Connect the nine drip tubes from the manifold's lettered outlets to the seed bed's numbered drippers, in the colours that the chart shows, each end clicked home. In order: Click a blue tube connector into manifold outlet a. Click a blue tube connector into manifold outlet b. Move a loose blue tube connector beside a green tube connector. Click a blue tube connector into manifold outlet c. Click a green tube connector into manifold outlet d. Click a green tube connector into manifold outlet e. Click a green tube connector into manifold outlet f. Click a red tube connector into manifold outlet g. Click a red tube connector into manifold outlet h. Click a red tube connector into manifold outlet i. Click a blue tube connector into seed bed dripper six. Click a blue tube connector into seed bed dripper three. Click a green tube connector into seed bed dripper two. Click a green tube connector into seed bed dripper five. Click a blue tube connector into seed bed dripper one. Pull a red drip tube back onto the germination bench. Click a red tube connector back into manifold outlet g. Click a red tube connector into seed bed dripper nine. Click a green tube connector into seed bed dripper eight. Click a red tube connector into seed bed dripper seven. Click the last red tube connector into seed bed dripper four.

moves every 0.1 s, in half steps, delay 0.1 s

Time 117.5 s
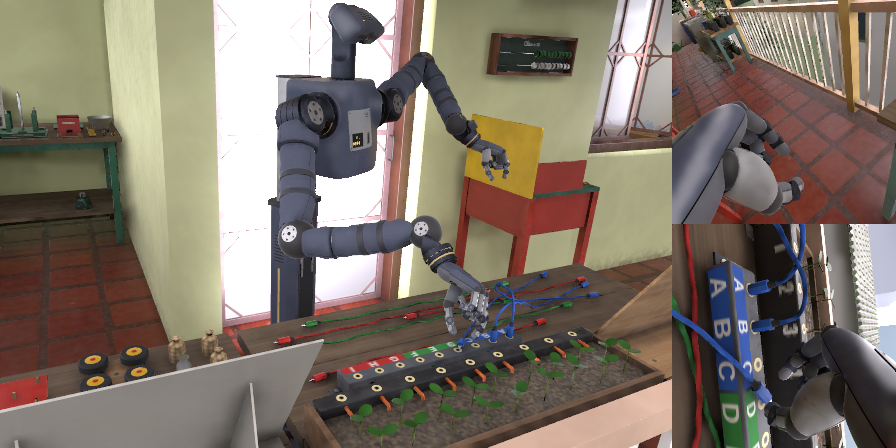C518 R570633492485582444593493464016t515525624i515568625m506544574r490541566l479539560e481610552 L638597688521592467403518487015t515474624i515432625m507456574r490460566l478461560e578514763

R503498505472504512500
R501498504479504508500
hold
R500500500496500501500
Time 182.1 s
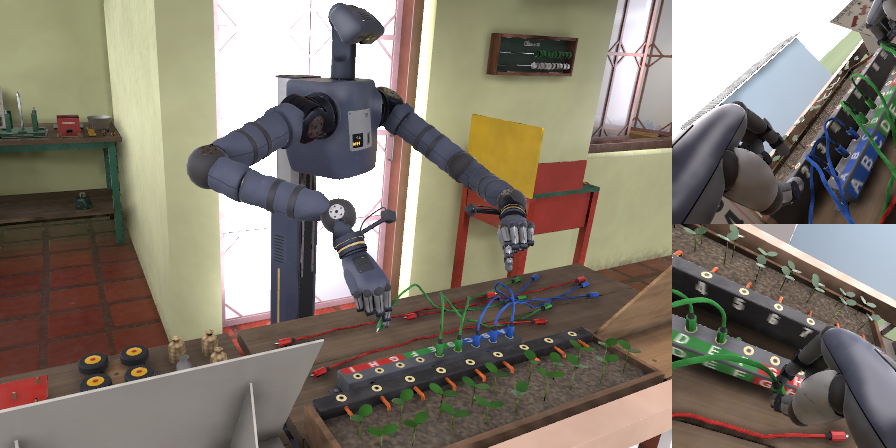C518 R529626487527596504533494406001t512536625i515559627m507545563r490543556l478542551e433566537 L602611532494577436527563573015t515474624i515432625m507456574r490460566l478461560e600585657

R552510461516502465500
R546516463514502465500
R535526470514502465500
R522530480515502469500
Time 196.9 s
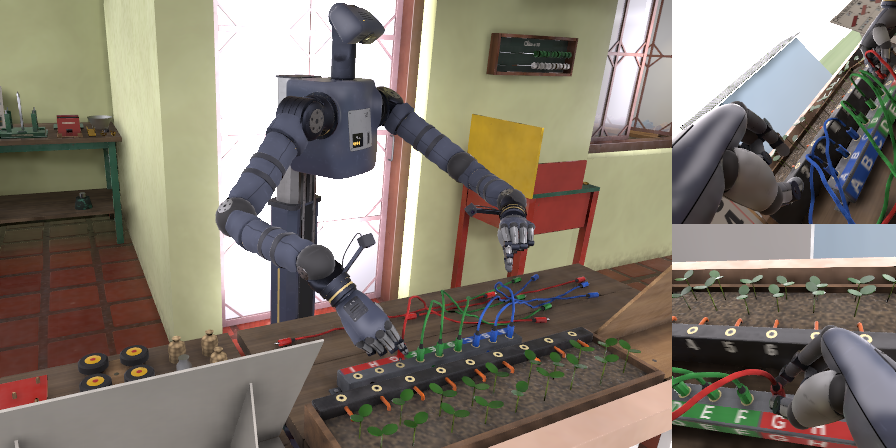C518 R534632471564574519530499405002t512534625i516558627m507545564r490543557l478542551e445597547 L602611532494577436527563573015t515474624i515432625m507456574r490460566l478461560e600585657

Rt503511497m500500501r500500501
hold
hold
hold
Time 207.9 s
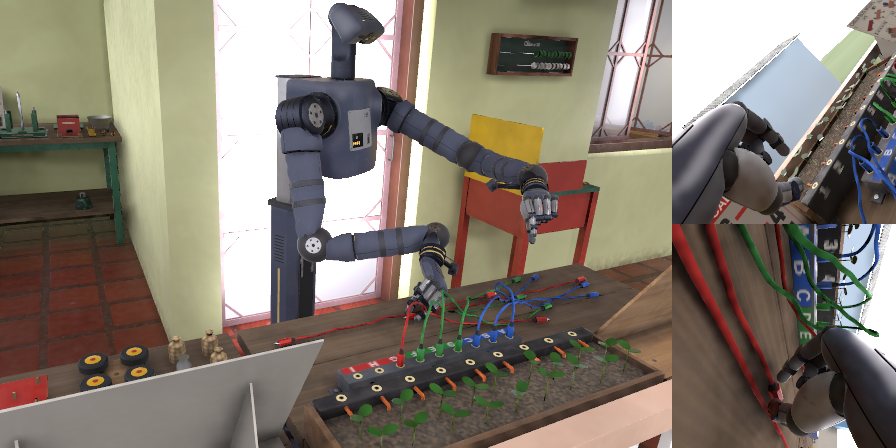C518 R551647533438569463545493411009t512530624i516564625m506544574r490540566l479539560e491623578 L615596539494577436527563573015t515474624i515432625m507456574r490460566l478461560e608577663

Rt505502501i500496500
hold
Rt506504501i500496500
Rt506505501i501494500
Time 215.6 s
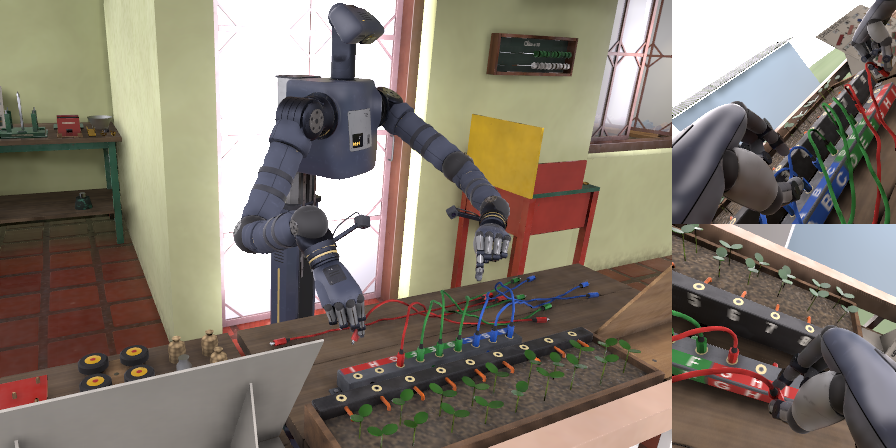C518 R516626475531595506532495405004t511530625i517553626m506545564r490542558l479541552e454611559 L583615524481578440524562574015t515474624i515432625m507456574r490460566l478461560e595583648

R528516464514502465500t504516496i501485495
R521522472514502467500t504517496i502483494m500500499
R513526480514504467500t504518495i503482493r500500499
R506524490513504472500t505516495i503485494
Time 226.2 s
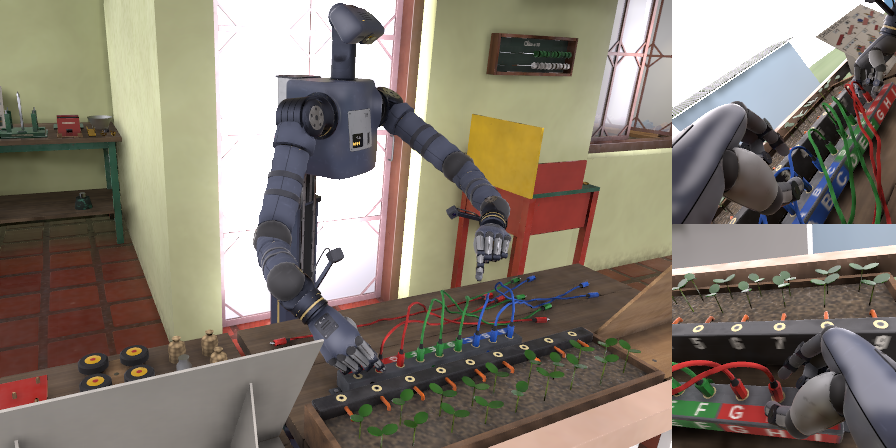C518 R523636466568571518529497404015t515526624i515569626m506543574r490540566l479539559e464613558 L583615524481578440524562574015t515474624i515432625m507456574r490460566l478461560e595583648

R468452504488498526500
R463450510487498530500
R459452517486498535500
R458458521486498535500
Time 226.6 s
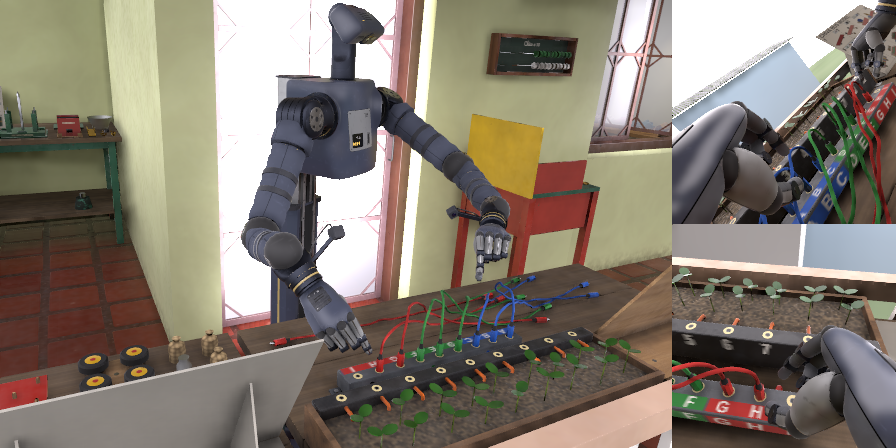C518 R515626467554583512530495405015t515526624i515569626m506543574r490540566l479539559e457610556 L583615524481578440524562574015t515474624i515432625m507456574r490460566l478461560e595583648

R455464526486498533500
R455470533486498533500
R454478537486498535500
R455486541486498535500
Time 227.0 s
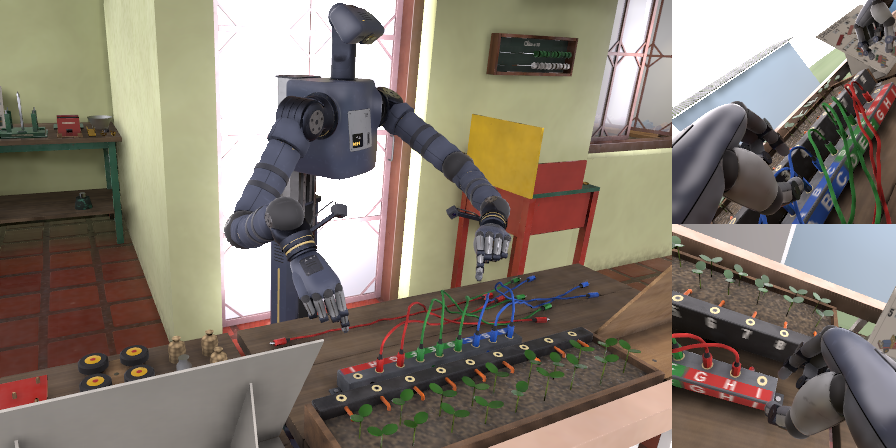C518 R504618472530595502532492406015t515526624i515569626m506543574r490540566l479539559e446607558 L583615524481578440524562574015t515474624i515432625m507456574r490460566l478461560e595583648

R455492543486498535500
R458498544486500535500
R458506546486500535500
R461514548488498534500
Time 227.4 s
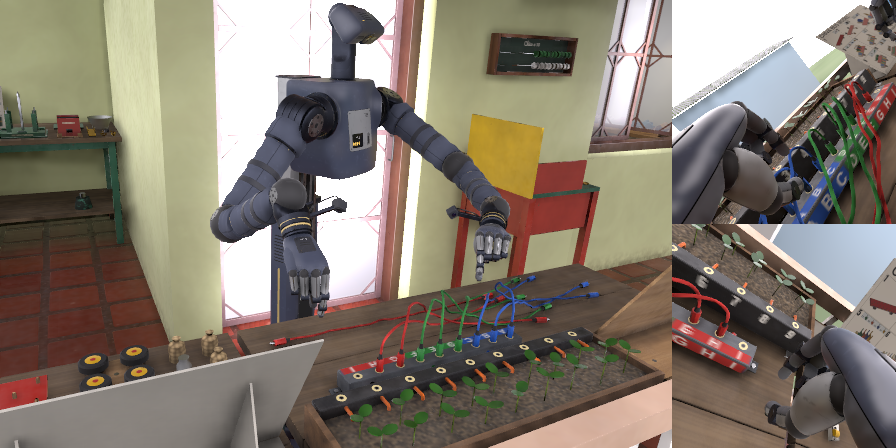C518 R493616481504600491535491407015t515526624i515569626m506543574r490540566l479539559e437606564 L583615524481578440524562574015t515474624i515432625m507456574r490460566l478461560e595583648

R463522547488498534500
R464528545486498535500
R468536542486498535500
R473542540486498535500
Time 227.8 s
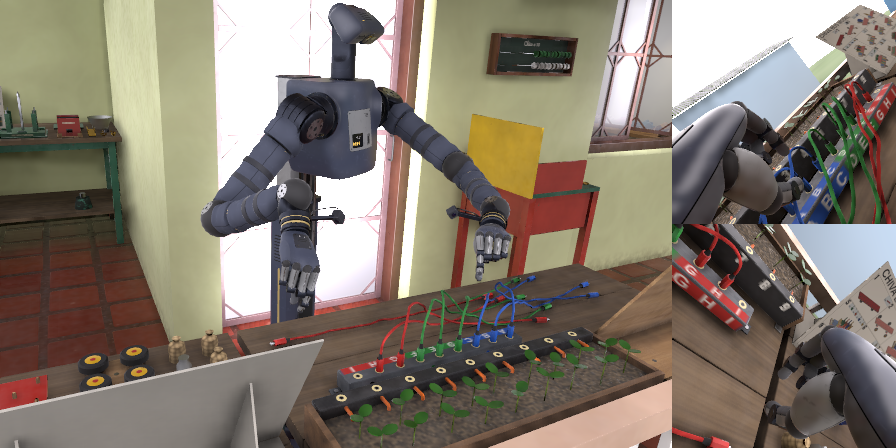C518 R484621491479596481539491408015t515526624i515569626m506543574r490540566l479539559e429605573 L583615524481578440524562574015t515474624i515432625m507456574r490460566l478461560e595583648

R479550537486500535500
R483556529486500533500
R491552519486498533500
R497546511486498535500
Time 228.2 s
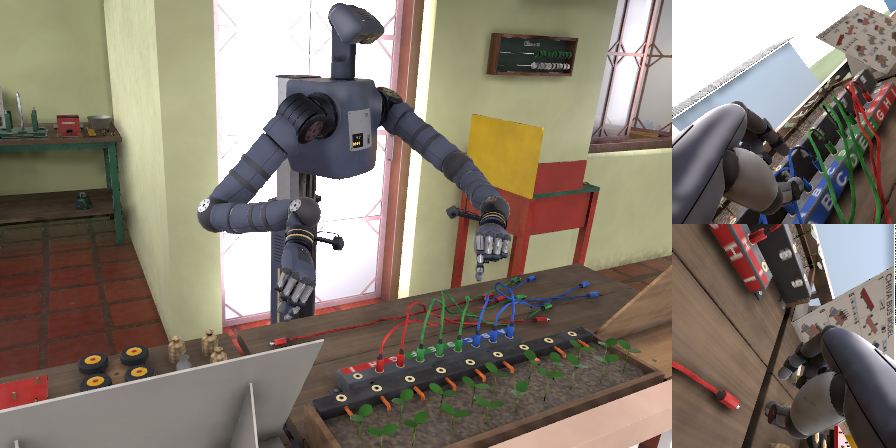C518 R478631499455585471542491410015t515526624i515569626m506543574r490540566l479539559e426606582 L583615524481578440524562574015t515474624i515432625m507456574r490460566l478461560e595583648

R500534506487500530500
R501524504491500521500
R502512501495498512500
hold
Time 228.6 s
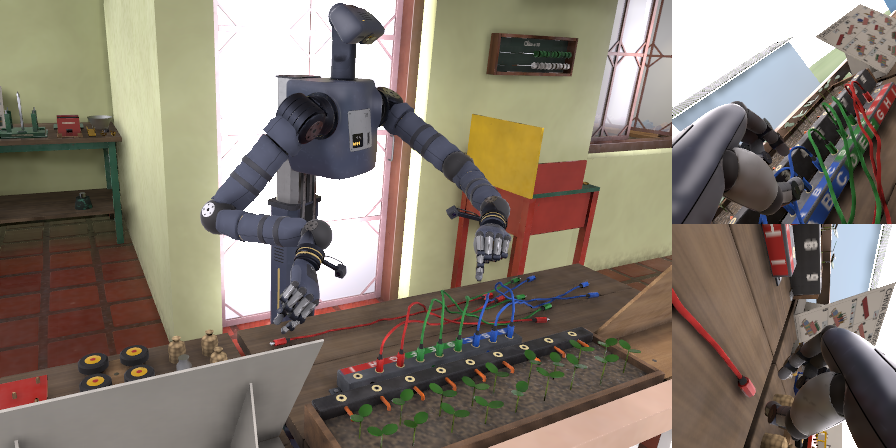C518 R477638500438570464544493411015t515526624i515569626m506543574r490540566l479539559e428608582 L583615524481578440524562574015t515474624i515432625m507456574r490460566l478461560e595583648

R500500500500500500500
hold
R501502502
R499520502500498500500
R499536504500496500500
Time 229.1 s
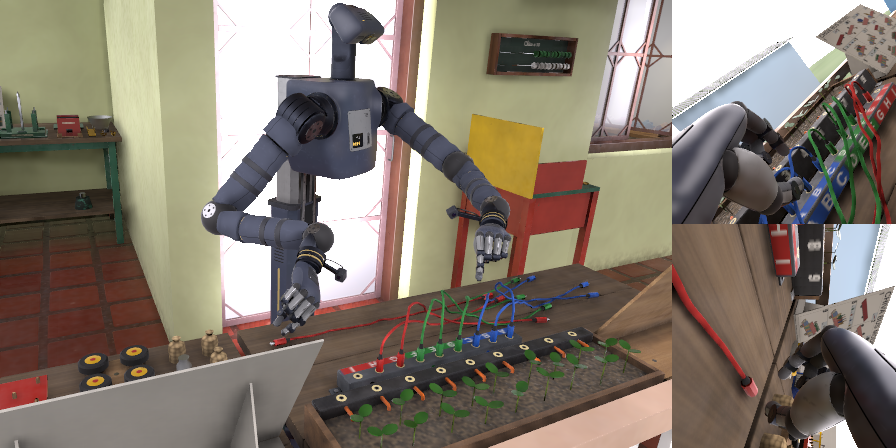C518 R477639500437568463545493411015t515526624i515569626m506543574r490540566l479539559e428608582 L583615524481578440524562574015t515474624i515432625m507456574r490460566l478461560e595583648

R499538502
R500530500500498500500
R502524499
R500518500
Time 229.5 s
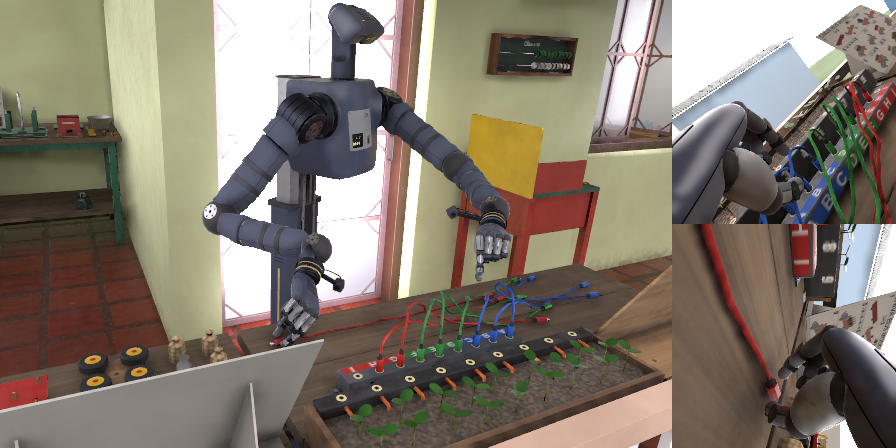C518 R476647500438568462547493412015t515526624i515569626m506543574r490540566l479539559e428609585 L583615524481578440524562574015t515474624i515432625m507456574r490460566l478461560e595583648

R498514501
Rt505499501
Rt504504501i500493500
hold
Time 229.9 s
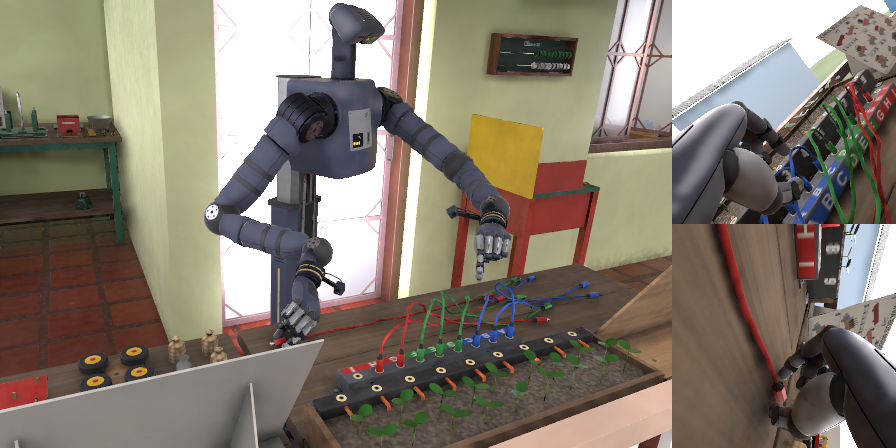C518 R477648500438568461547492412015t511526624i515569626m506543574r490540566l479539559e429610585 L583614525481578440524563574015t515474624i515432625m507456574r490460566l478461560e595583648

Rt505505500i501492499
Rt505507500i502490499
hold
Rt504506500i501491499
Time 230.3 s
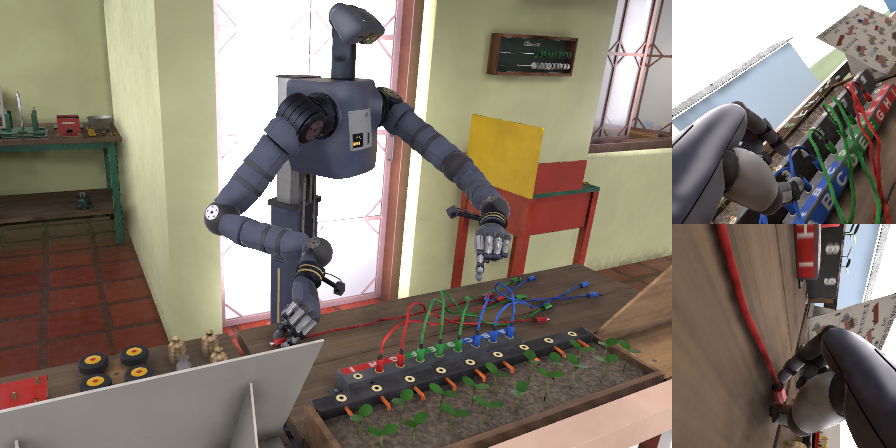C518 R477648500438568461547492412011t511529624i515565626m506543574r490540566l479539559e429610585 L583614524481578440524563574015t515474624i515432625m507456574r490460566l478461560e595583648

Rt504506500i501489499
Rt504506500
Rt504506500i502488498
Rt503503500i501490498
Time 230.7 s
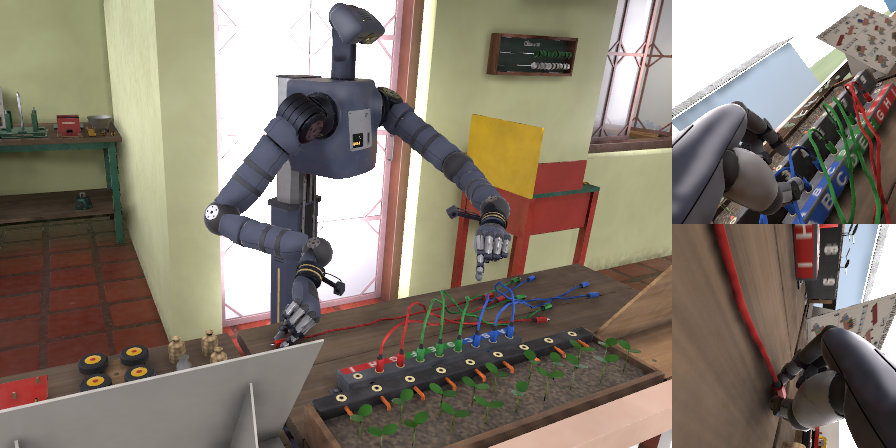C518 R477648500438568460547492412003t512534625i515562628m506543574r490540566l479539559e429610585 L583614524481578440524563574015t515474624i515432625m507456574r490460566l478461560e595583648

Rt504506498i502486496m500500499
Rt504511496i503482494m500500497r500500497l500501498
Rt505514495i504479493l501500497
Rm500500497r500500497l501501497
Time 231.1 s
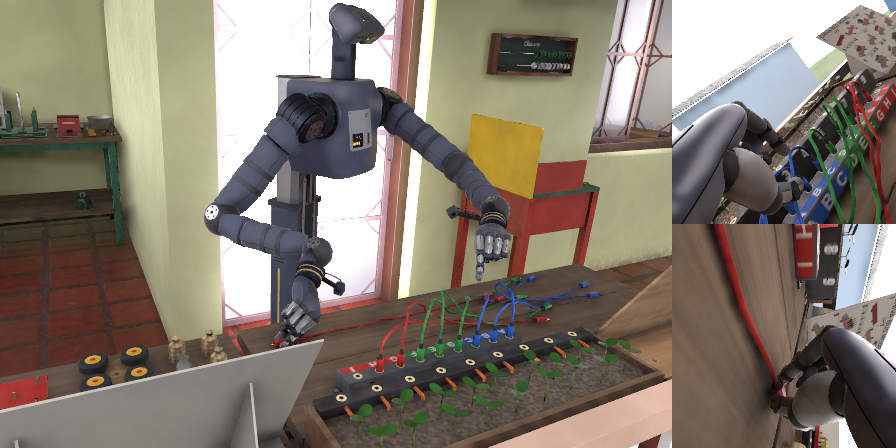C518 R477648500438568460547491412001t512536624i515560627m506543573r490540565l478539559e429610585 L583614524481578440524563574015t515474624i515432625m507456574r490460566l478461560e595583648

Rt504514496m500500497r500500497l501501498
Rt503513496i503479493m500500497r500500497l500500498
Rt502513496m500500497r500500497l500500498
hold
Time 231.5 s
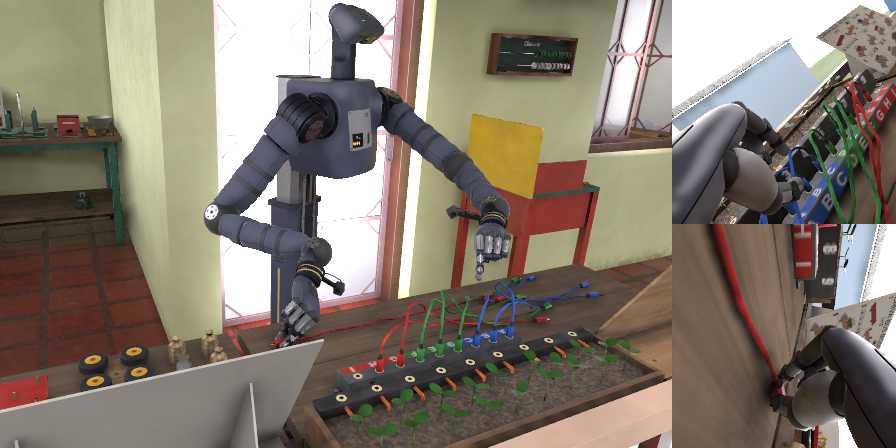C518 R477647500438568460547491412000t513537624i516560627m506543569r490540561l479540555e429610585 L583614524481578440524563574015t515474624i515432625m507456574r490460566l478461560e595583648

Rm500500497r500501497l500501498
R495506503507500494500t504514495i504478492m500500497l500501498
R495496503511502487500m500500497l500501498
R496480501513502478500t503514495m500501498r499501498l500501498
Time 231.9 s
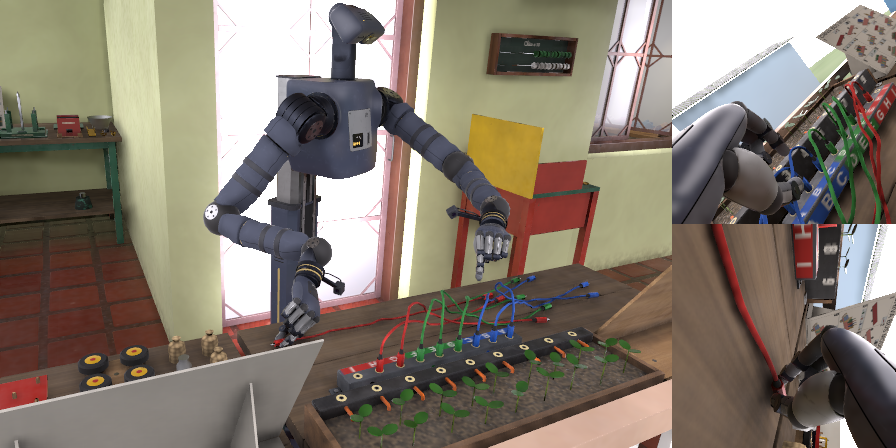C518 R477648500439569461547491412000t512537624i515560627m506544566r491541558l479541553e428609585 L583615524481578440524563574015t515474624i515432625m507456574r490460566l478461560e595583648

R498462499515502471500m500501498e476478496
R502446493516502467500t502512496i501486495r499501499
R510440489516502467500t502508498i500489497r500501500
R520444480516502467500t503509498m500500501l500500501
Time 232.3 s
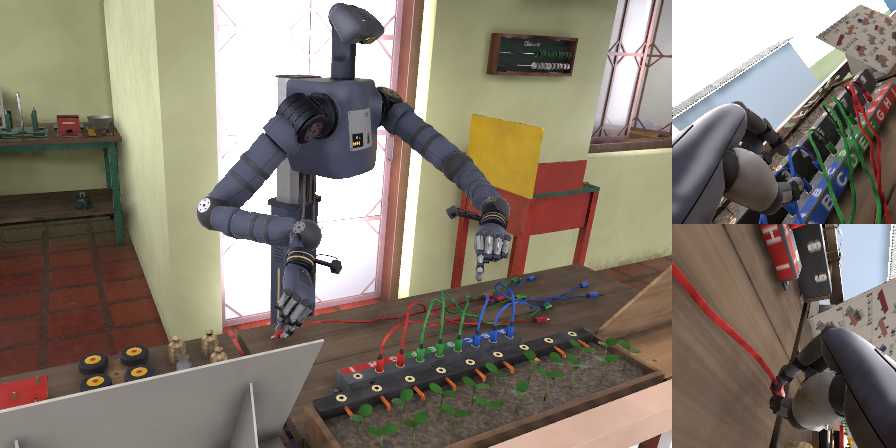C518 R477641500455584470544492410002t512534624i517557627m506545563r490542556l478542551e424606584 L583614524481578440524562574015t515474624i515432625m507456574r490460566l478461560e595583648

R529452470516502467500t503510498r500501501
R533464460514504467500t503511497i502490497m500500502r500500501
R536474455514504467500
R536480455516502465500
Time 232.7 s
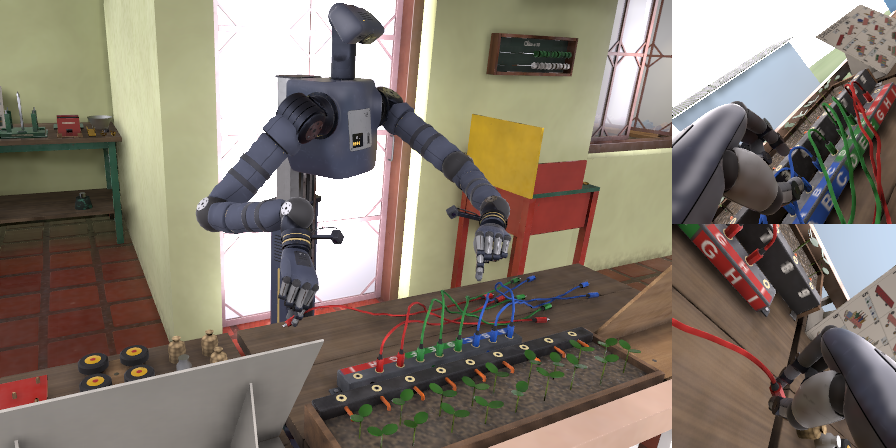C518 R484631494477596481540492409003t513533625i516557627m506545564r490543557l478542552e426605577 L583615524481578440524562574015t515474624i515432625m507456574r490460566l478461560e595583648

R535484453516502465500
R537488451514502465500
R537490453514502467500t502511497i501488496l501499501
R537492453514502467500t502513497i502487496m500500499l501500500
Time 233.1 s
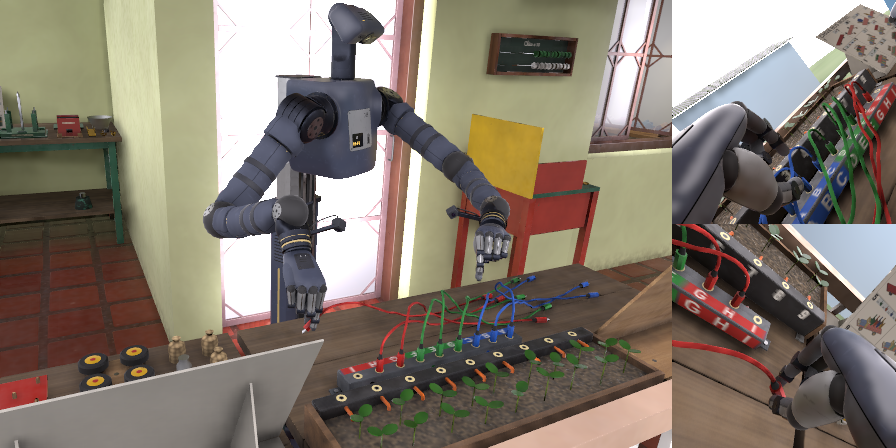C518 R493627484503600493536493407002t513534625i516558627m506545565r490542557l478542552e433606568 L583615524481578440524562574015t515474624i515432625m507456574r490460566l478461560e595583648

R537496451516502465500t502514496i502485495r500501499
R537500451516502465500t502513496i502487496m500500498
R537502453514504467500t503514495i502486495l500500499
R539506452514504467500t503515495i502484495
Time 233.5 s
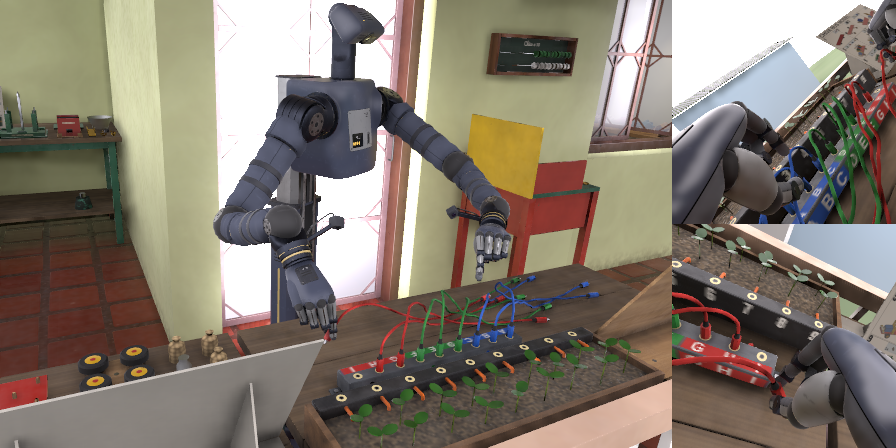C518 R502626474529596505533495406002t513534625i516558627m506545564r490543557l479542552e442606560 L583615524481578440524562574015t515474624i515432625m507456574r490460566l478461560e595583648

R537512453514502465500t503517495i503483494
R530518459514502465500t503518494i503481493
R523526469514504467500t503517494
R514528482513504470500
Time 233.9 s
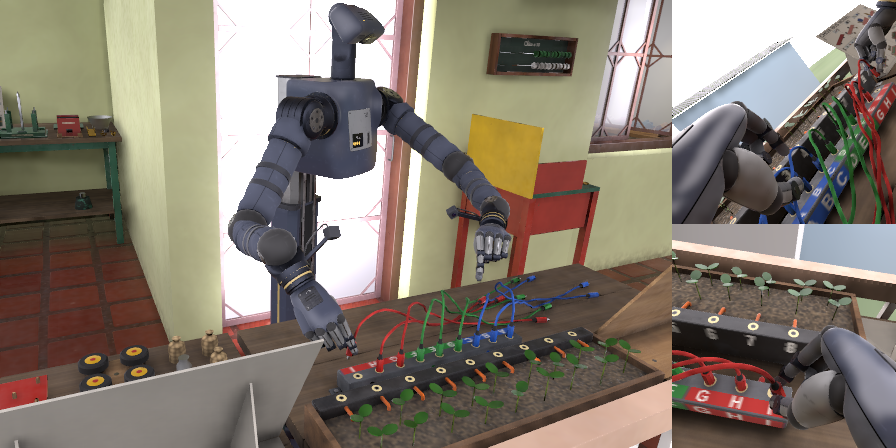C518 R511628464552584515530498405001t512535625i517557627m506545563r490543556l478542551e452606553 L583615524481578440524562574015t515474624i515432625m507456574r490460566l478461560e595583648

R506524490510502475500t504515496i502484495
R501516498508502483500t504517495i502483494
Rt504515496i502484495r500500499
R498500501499500498500t504514496i502486495
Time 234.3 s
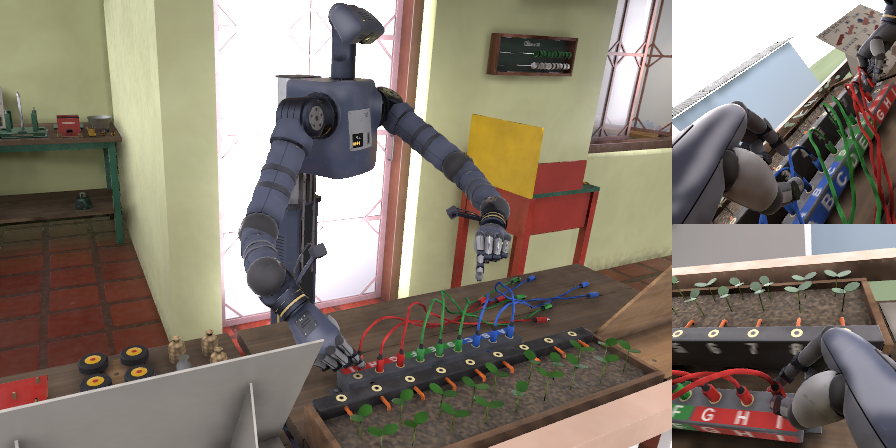C518 R514633461567571520528501404002t512534625i516557627m506545563r490543556l478542551e457607552 L583615524481578440524562574015t515474624i515432625m507456574r490460566l478461560e595583648

R498500501t504509497i502490497
Rm500500501r500500501l500500501
Rt503511497
Rm500500502
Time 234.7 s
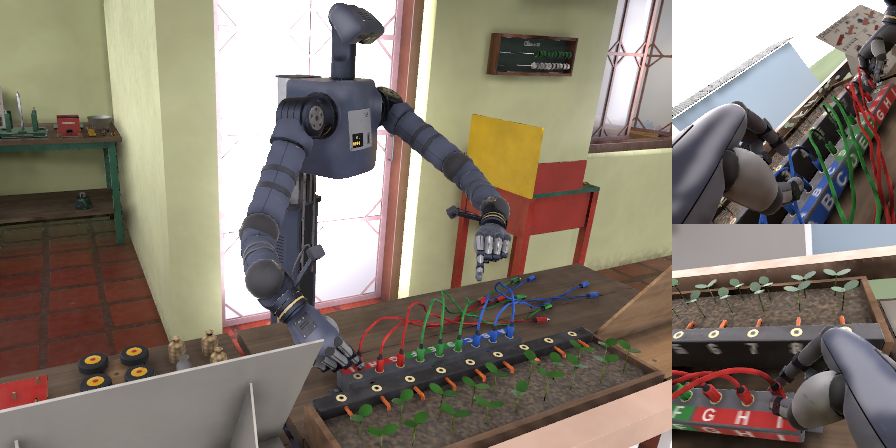C518 R514633461568570520529500404002t513533625i516557627m506545563r490543556l478542551e458607552 L583615524481578440524562574015t515474624i515432625m507456574r490460566l478461560e595583648

hold
hold
hold
hold
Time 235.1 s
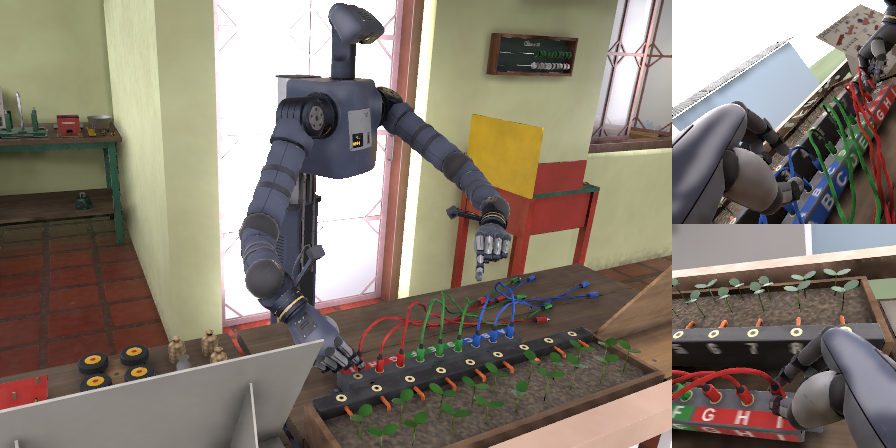C518 R514633461568570520528500404002t513534625i516557627m506545565r490542558l478541552e458607552 L583615524481578440524562574015t515474624i515432625m507456574r490460566l478461560e595583648

hold
Rr500499501l501499501
hold
Rt503512497
R498502501503500495500t503513497i501489497m500500499r499500499
R498506501l500501499
R498510501r500501499
R501510502
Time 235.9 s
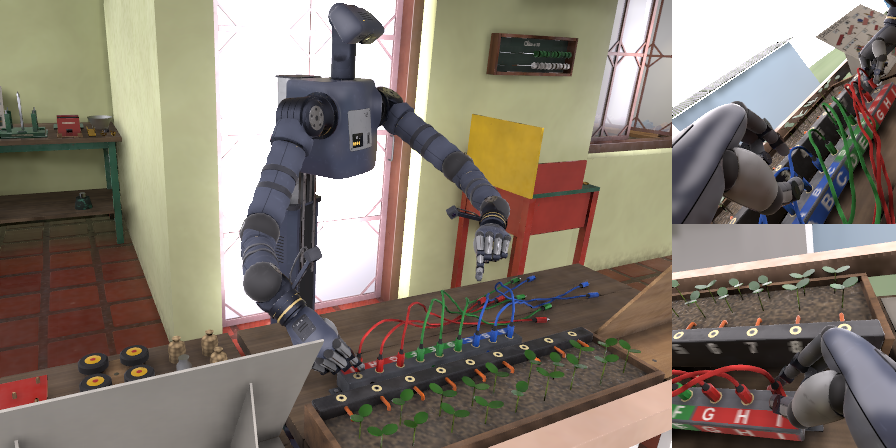C518 R513634461569569521529501404002t513535625i516558627m506545564r490542557l478541552e458607552 L583615524481578440524562574015t515474624i515432625m507456574r490460566l478461560e595583648

R501510502
R500508500i502488496m500500499
R500506500500500500500t502513495i502486495r500500499
R500506500t502515495i503484495l500500499
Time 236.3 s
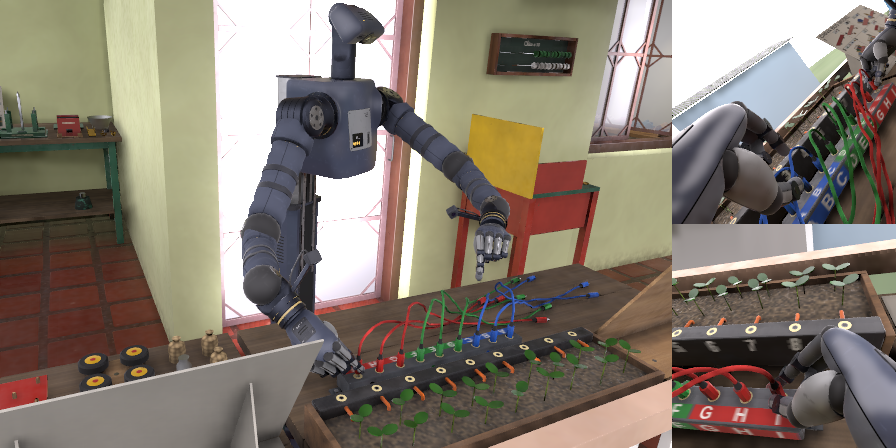C518 R513635461570569521529500404002t513534625i516558627m506545564r490543557l478542552e458607552 L583614524481578440524563574015t515474624i515432625m507456574r490460566l478461560e595583648

Rt502517494i503483494
R501504502500500500500t502519494i503481494
Rt502521493i502480493
Rt503523491i503477491
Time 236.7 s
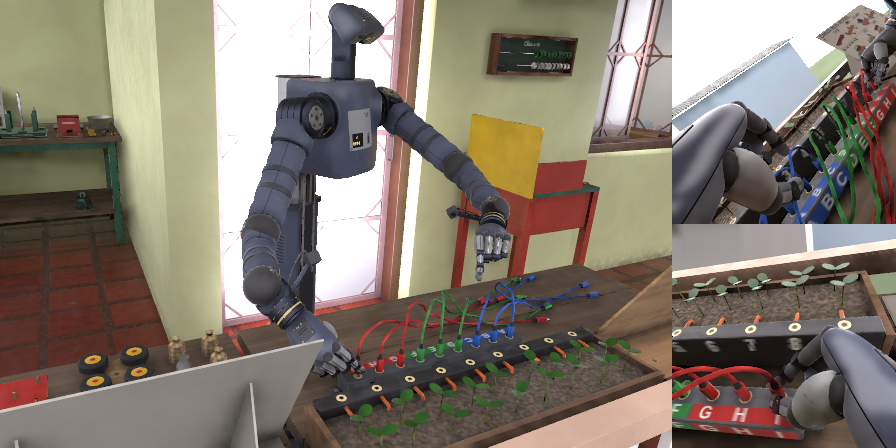C518 R513635461570568521528500404001t513535625i516558627m506545563r490543556l478542551e458607552 L583615524481578440524563574015t515474624i515432625m507456574r490460566l478461560e595583648

R500508500498500501500t505532485i507467484
R500512500496500499500t506536483i508464481
R499518502495500497500t506536482i506464481
R499524504494500500500t506535483
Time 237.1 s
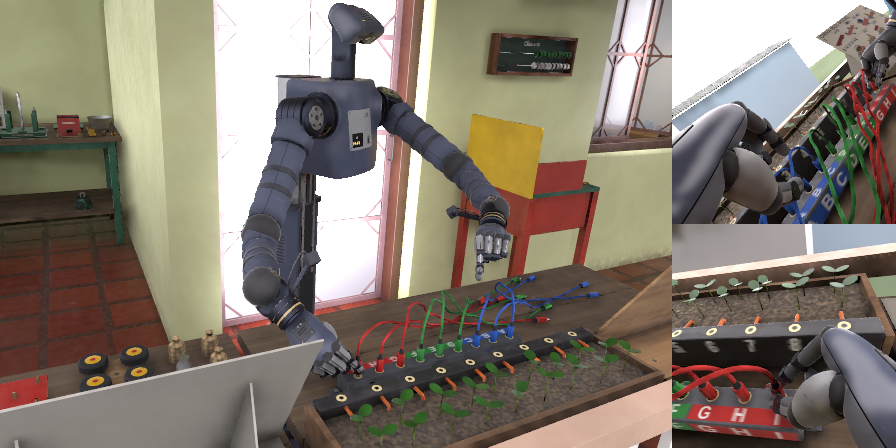C518 R513636461571568519528497404001t513535625i516556627m506545563r490543556l478542551e459608553 L583614524481578440524563574015t515474624i515432625m507456574r490460566l478461560e595583648

R497530505492500500500
R497534505494500500500
R499534504498498501500
R499534504i507462479
